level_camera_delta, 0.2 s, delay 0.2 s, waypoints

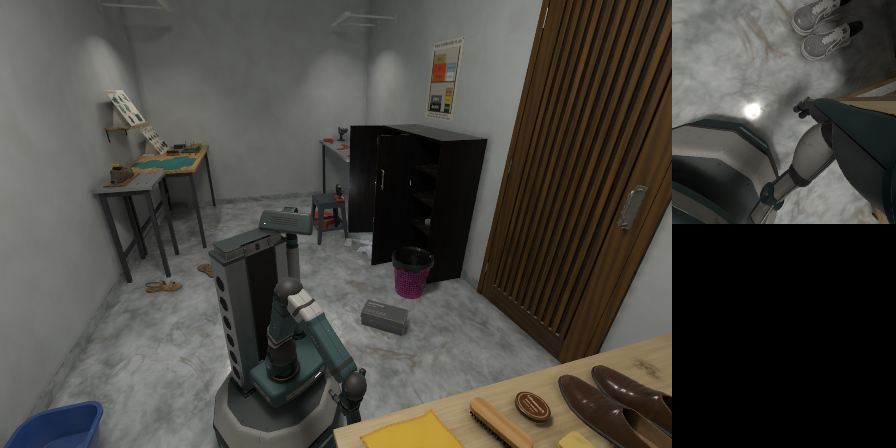R 16 1035 700, -50 68 53, 47 73 -50, 96, tips 15 -36 106, 21 130 107, 4 130 109. Base. Camera 1460, 0 41 91, 100 0 0

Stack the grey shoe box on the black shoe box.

R499500499501500501500t500500500i500500500m500500499 B531504651
